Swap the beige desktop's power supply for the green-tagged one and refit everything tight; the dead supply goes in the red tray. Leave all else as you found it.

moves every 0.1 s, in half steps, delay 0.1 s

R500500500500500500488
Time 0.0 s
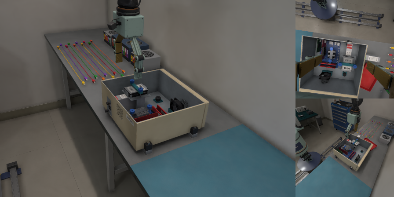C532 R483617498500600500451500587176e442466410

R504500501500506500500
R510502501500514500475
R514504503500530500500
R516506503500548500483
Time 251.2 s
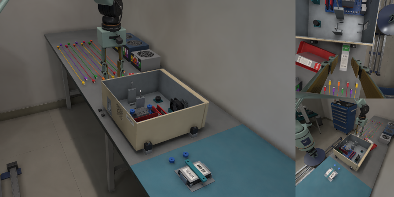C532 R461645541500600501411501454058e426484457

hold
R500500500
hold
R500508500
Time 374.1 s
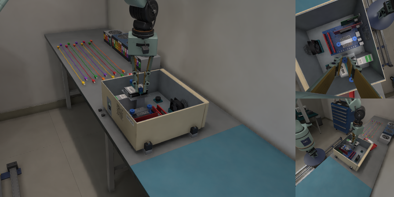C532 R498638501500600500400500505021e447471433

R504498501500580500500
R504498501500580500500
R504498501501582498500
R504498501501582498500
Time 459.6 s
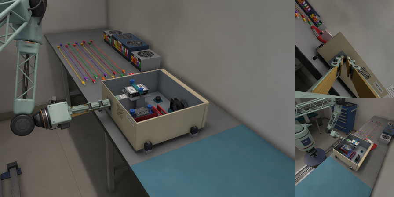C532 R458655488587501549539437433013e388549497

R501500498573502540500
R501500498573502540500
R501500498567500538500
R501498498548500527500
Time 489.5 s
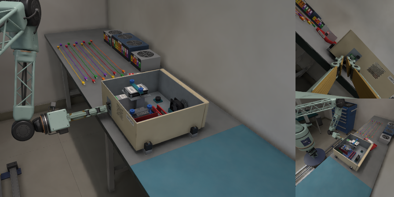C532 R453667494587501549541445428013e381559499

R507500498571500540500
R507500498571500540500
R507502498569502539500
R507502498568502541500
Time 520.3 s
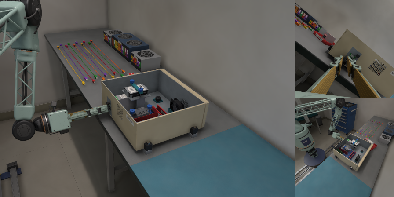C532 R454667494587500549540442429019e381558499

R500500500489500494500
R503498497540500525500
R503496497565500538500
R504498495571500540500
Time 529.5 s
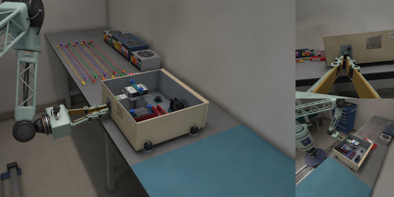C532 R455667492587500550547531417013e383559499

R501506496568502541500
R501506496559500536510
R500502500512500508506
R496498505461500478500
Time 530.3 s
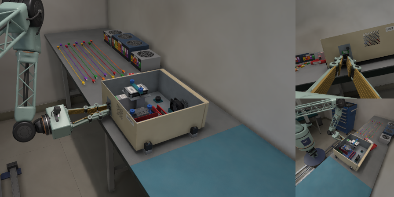C532 R455667493587500549547528416019e383559499

R495500507431500461500
R497502508431500461500
R498502506431500461500
R496504505431500461500
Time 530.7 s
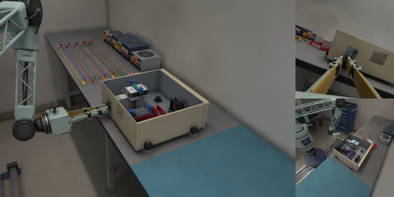C532 R454667494587500549546469417019e382558499

R496504505430500463500
R496504505439500468490
R499500502489498494500
R501498498541498523500
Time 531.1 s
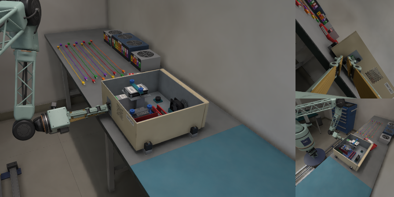C532 R453668495587500549533427441019e381558499

R504496495565500538500
R502498494571500540500
R502498494571502540500
R502500494571502540494
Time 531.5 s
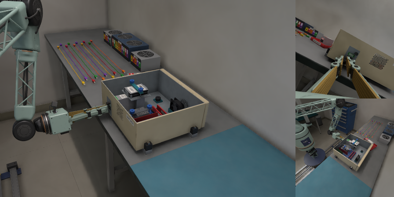C532 R454667494587500549547472416013e382558499

R502500494569500539500
R502502494569500539500
R502502494570502542500
R502504494570502542500
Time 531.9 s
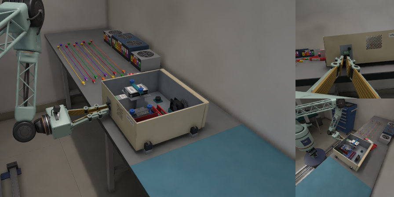C532 R455667492587500549547531417013e384559499

R502504494571500540500
R501504496560500534510
R500502500510502508506
R497498503459502479500
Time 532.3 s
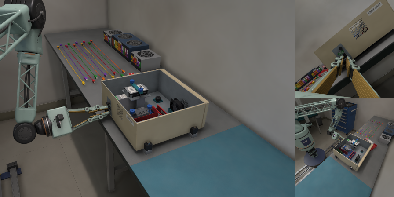C532 R456668491587500549534573441013e385561499

R496496505434500464500
R496496505431500461500
R497498508431500461500
R497498508431500461500
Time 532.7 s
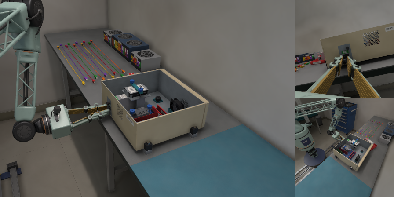C532 R455667492587500549547528416019e383559499

R498500506431500461500
R496500505431498461500
R495502507431498461500
R495502507431500461500
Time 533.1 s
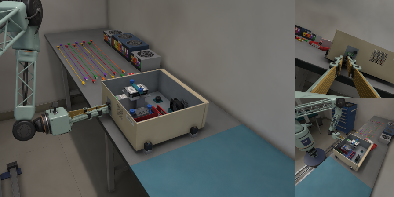C532 R454667494587500549547469417019e382558499

R496504505431500461500
R497504503440500466490
R499502502489500494500
R501498498540500525500
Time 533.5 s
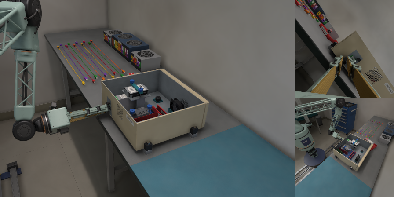C532 R454668495587500549533426441019e381559499

R504494495565500538500
R504498495571498540500
R504498495571500540500
R504500495569502539494
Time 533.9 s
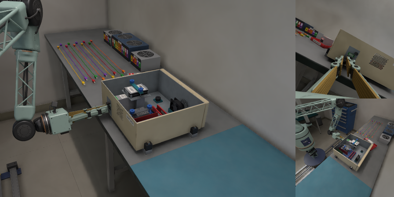C532 R454667494587500550548472417013e382558499

R504500495569502539500
R504502495569500539500
R504502495569500539500
R504504495568502541500
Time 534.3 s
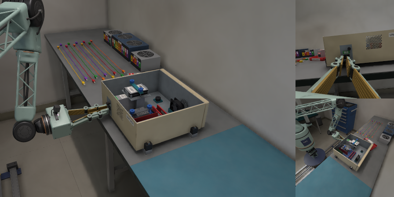C532 R455667492587500550547531417013e384559499

R501504496570502542500
R501504496559500536510
R500502500513500507506
R499498504459500477500
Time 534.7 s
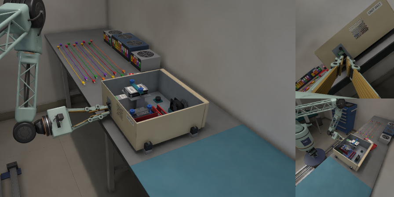C532 R456668491587500549533574441013e385560499

R496496505435502462500
R496496505431502461500
R495498507431500461500
R497498508429500460500
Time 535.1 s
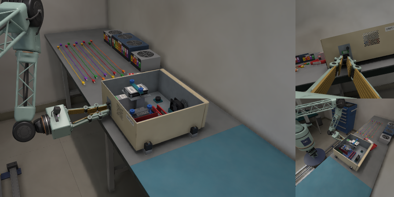C532 R455667493587500549547528416019e383559499

R497500508431500461500
R496500505430500463500
R496502505430498463500
R496502505431498461500
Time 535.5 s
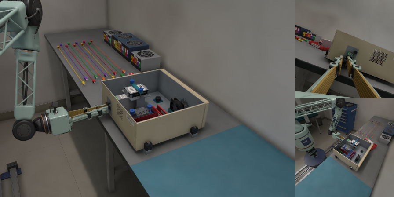C532 R454667494587500549546469417019e382558499

R498506506431498461500
R496504505437500463500
R499502504459500477500
hold
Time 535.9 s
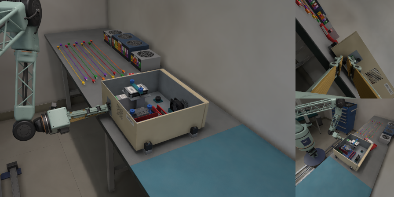C532 R454668495587500549532424444019e381559499

R500500500
hold
hold
hold
R501498498528500516490
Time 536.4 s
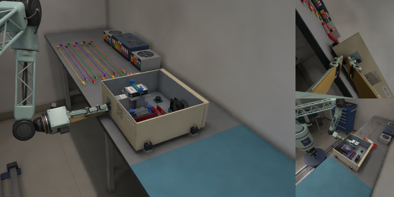C532 R453668495587500549531422446019e381558499

R503496497558500533500
R504496495569500539500
R505496493569500539500
R504498495569502539500
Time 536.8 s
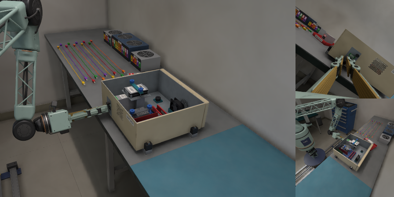C532 R454667494587501549545458421013e382558499

R504500495569502539500
R502502494569502539494
R502502494569500539500
R502502494569500539500
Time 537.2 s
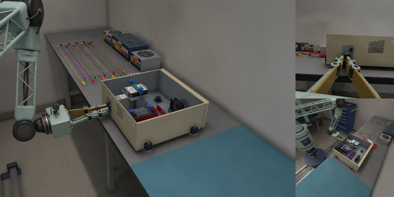C532 R455667493587500549549517414013e383558499

R502504494568502541500
R501506496568502541500
R501506496563502537500
R501504498541500523500
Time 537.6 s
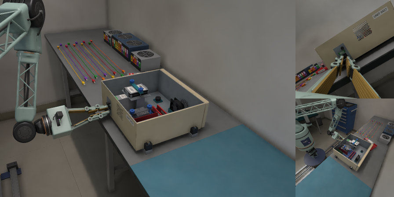C532 R456667492587500549535569437013e384560499

hold
hold
hold
R497498503469500485510
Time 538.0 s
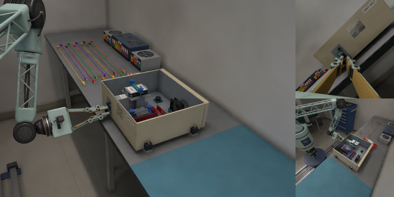C532 R456668491587500549530578446013e384561499

R496496505441500469506
R495496507431500461500
R497498508429498460500
R498498506429498460500
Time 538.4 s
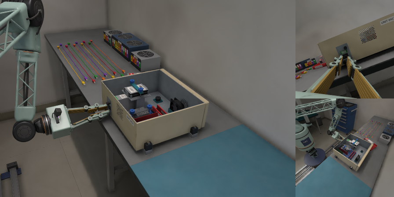C532 R455667492587500549544542421019e383559499

R498498506431500461500
R495500507431500461500
R495500507431500461500
R496502505431498461500
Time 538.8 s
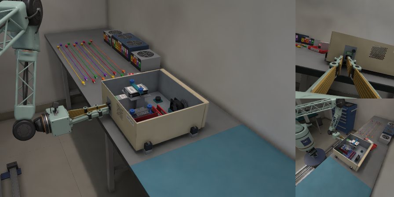C532 R454667494587501549548483414019e382558499

R496504505431498461500
R498504506431498461500
R498504506442500467489
R500500500489500494500
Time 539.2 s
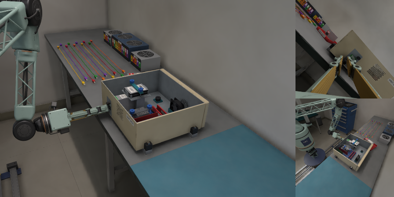C532 R454668495587500549536431437019e382558499

R499496497541500523500
R501496496567500538500
R502496494571500540500
R502498494571500540500
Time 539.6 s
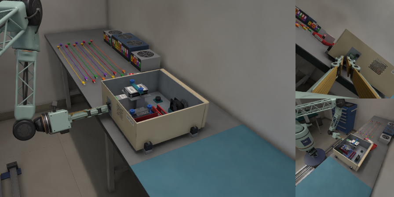C532 R454667494587500549544458421013e382558499

R502498494571500540500
R502500494569500539500
R502502494571500540500
R502502494572502542500
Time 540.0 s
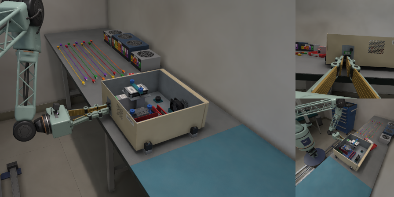C532 R455667493587500550549516414013e383558499

R502504494570502542500
R502504494571502540500
R501504496566500536500
R501502498541500523500
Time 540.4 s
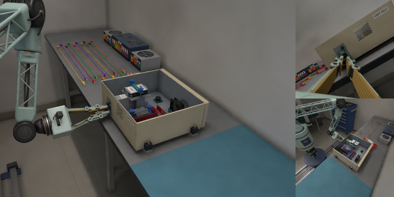C532 R456668492587500549536569437013e384560499

hold
R500500500501502503500
hold
hold
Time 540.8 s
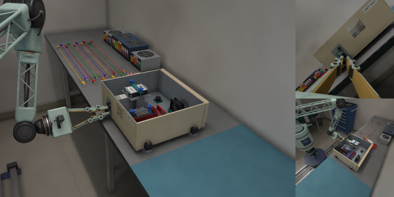C532 R456668492587501549530578445013e384560499

R497498501472498484510
R497496503442500467506
R496494505429500460500
R497496508429500460500
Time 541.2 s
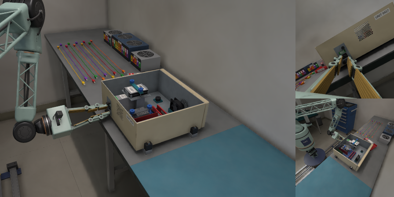C532 R455667492587501549541555427023e384560499

R498498506431500461500
R495500507431500461500
R495500507431498461500
R495500507431498461500
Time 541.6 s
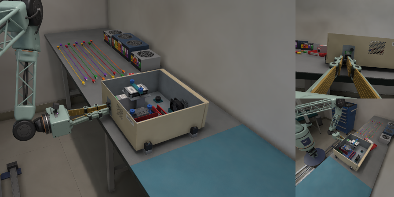C532 R455667494587501549549498413019e383558499

R498502506431500461500
R496502505440500466489
R500500500487500493500
R501498496541498523500
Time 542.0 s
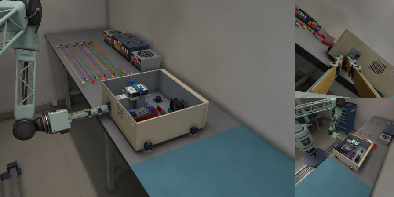C532 R454667495587500548542449425015e381558499

R502498494567500538500
R504500495573500540500
R504500495573500540500
R504502495573500540500
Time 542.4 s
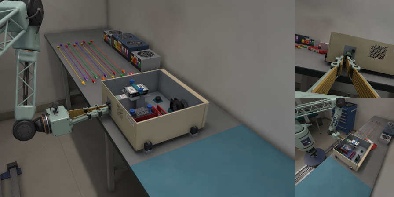C532 R455667493587500549549500413013e383558499

R504502495570502542500
R502504494570502542500
R502504494573502540500
R501504496567502538500
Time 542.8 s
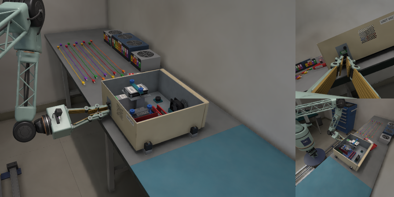C532 R455667492587501549540557428013e384559499

R501502498543502524500
hold
hold
hold
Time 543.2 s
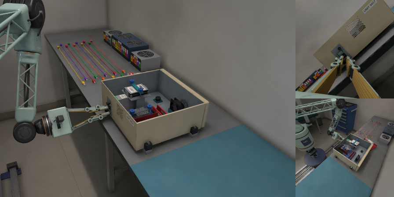C532 R456668491587500549530578445013e384560499

R499498502472498484510
R499496504442500467506
R496494505429500460500
R495496507429500460500
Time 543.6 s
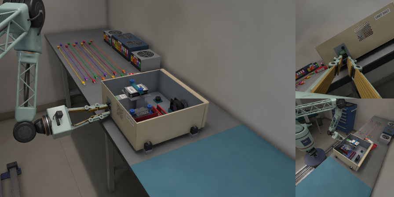C532 R455667492587500549541554427023e384560499

R498498506431500461500
R498500506444500467489
R499500502487500493500
R501500498532498518500
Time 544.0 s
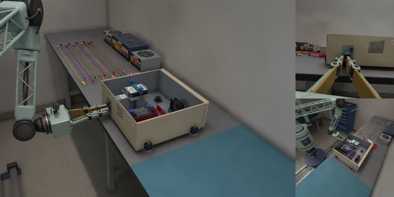C532 R455667493587500548548507413014e383558499

R502500494553498529500
R502502494556500533500
R501502496554502532500
R501502496549502528500
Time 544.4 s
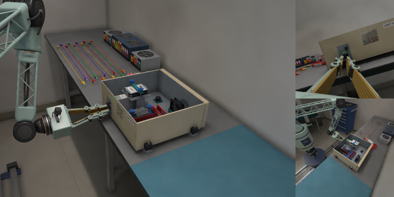C532 R455667492587501549543547423013e384559499

R501502498530500517500
hold
hold
R500500500502500501510
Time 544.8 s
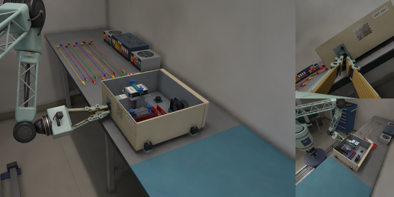C532 R456667492587500549537564433013e384560499

hold
hold
hold
R500500500
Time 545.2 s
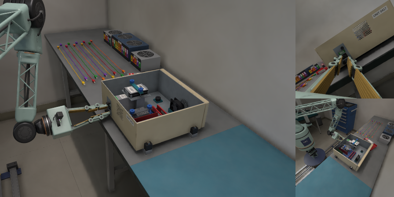C532 R456667492587500549537565434023e384560499

R492500497
R486500493500500500508
R472496484496500499500
R459490477491502495511
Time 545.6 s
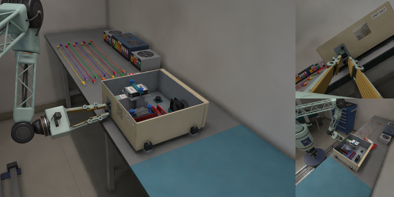C532 R454667491587500549538565434031e382560500

R454482475479502488500
R461478478463502478514
R467474480454502473500
R464472481449500469513
